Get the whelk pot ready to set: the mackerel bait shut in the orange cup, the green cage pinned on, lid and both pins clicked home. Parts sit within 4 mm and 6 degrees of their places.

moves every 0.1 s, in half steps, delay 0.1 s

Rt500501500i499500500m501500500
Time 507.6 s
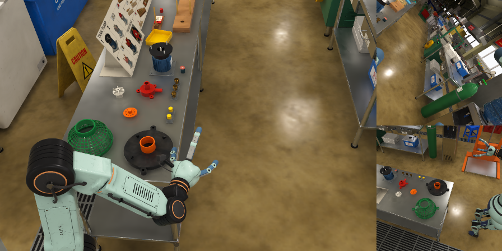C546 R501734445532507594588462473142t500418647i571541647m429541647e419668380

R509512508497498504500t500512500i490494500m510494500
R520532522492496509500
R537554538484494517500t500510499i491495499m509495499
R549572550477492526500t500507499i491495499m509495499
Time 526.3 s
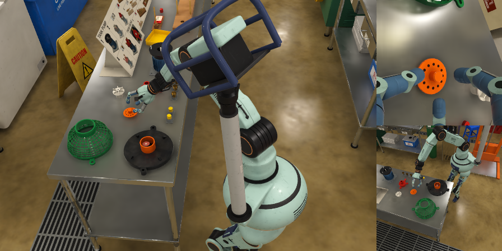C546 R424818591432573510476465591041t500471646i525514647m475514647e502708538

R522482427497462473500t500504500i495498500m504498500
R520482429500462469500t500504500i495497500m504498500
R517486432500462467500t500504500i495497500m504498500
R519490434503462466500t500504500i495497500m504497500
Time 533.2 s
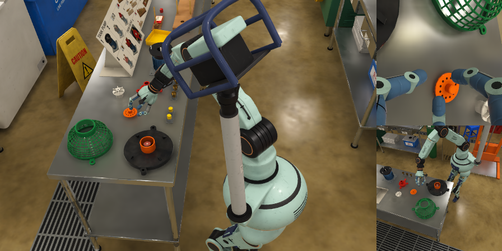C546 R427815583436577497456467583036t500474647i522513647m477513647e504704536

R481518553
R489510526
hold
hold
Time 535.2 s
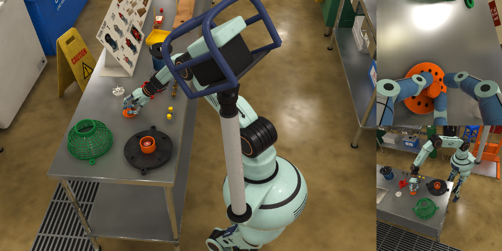C546 R414830598429571501465464587018t500482647i512507646m484511647e497726546

Rt500518490i482490487m520484485
Rt500518490i489494492m518482486
R500498500t500516492i492495494m514483489
R500488498t500512494i496498497m510485492
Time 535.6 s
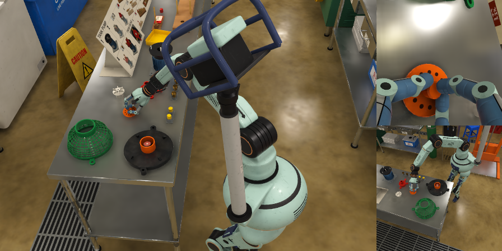C546 R414830598429571501465464587010t500483645i504503640m488512645e497726546

R503472494m510484492
R511454476500496500500m509484492
R519440455500492500500m509483492
R529434434500490500500t500514494i494497497m511482491
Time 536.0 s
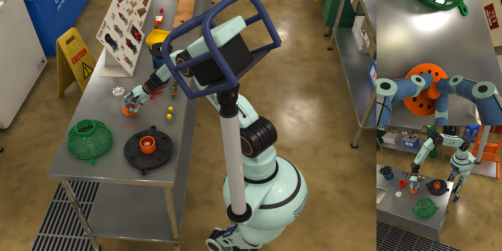C546 R416822594429570500464464586010t500482645i504502640m487511645e499721544

R536436419498488500500t500516492i492496495m513481489
R540444410498486498500t500518490i491495493m516480486
R542454402500486498500t500520489i490494492m517479485
R544472399500484500500i491494493
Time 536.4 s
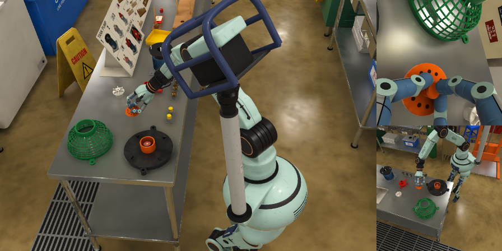C546 R423809577429571494457464583010t500482645i503502640m486510645e504703535

R545488395498484500500
R545502395498486500500
R545510395498486500500
R545514397498488500500
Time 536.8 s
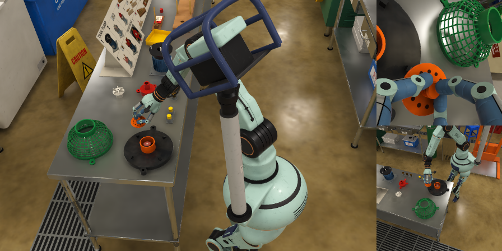C546 R433807554430570487449464578010t500482645i503502640m486510645e509692525

R541514404498492498500i491495493m517478485
R533512425
R522508449t500514493i498499498m510481490
R513506474t500513494i499499499m509481491
